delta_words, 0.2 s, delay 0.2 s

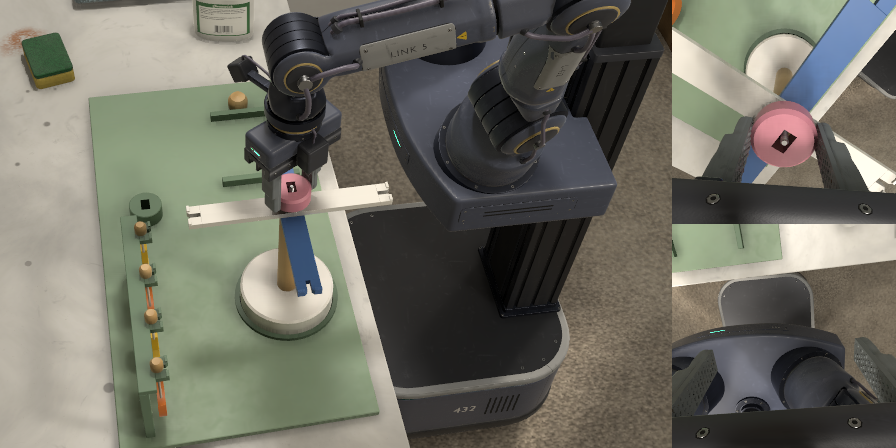R 65 885 1269, 0 100 0, -18 0 98, 110. L 9 966 812, 0 100 0, 75 0 66, 48. Camera 1216, 5 78 62, 100 -7 0

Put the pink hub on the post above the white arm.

R right 0 L down 13 close 10
